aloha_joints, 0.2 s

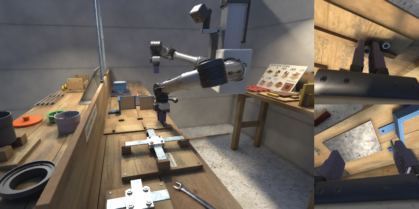R joints 105 29 -86 102 105 -98 75, 483 -84 263, 0 0 -100, 0 100 0, 94. L joints 99 59 -117 117 85 -70 83, 448 297 32, 0 0 -100, -43 90 0, 13. Torso joints 239. Base. Camera 462 1196 394, 1 -96 -29, -100 -1 0
[1.720, 1.024, -2.038, 2.036, 1.489, -1.230, 1.452, 0.13, 1.824, 0.502, -1.502, 1.789, 1.830, -1.706, 1.313, 1.00, 0.239, 0.000, 0.000, 0.000]

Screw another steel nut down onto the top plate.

[1.756, 1.063, -2.020, 2.032, 1.526, -1.272, 1.426, 0.10, 1.823, 0.501, -1.502, 1.789, 1.830, -1.705, 1.314, 1.00, 0.239, 0.000, 0.000, 0.000]
